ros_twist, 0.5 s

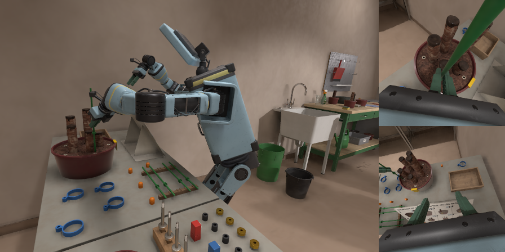R 563 -263 1205, 52 37 -77, 57 -82 0, 64. L 619 196 1032, 63 -31 -71, -44 -90 0, 7. Base. Camera 156 1167 1301, 0 -97 -25, -100 -1 4

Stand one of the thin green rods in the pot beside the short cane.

right_twist: {linear: {x: 0.000, y: 0.000, z: 0.000}, angular: {x: 0.00, y: 0.00, z: 0.00}}
right_gripper: {position: 0.064}
left_twist: {linear: {x: 0.000, y: -0.001, z: -0.035}, angular: {x: 0.00, y: 0.00, z: 0.00}}
left_gripper: {position: 0.000}
cmd_vel: {linear: {x: 0.000, y: 0.000}, angular: {z: 0.000}}
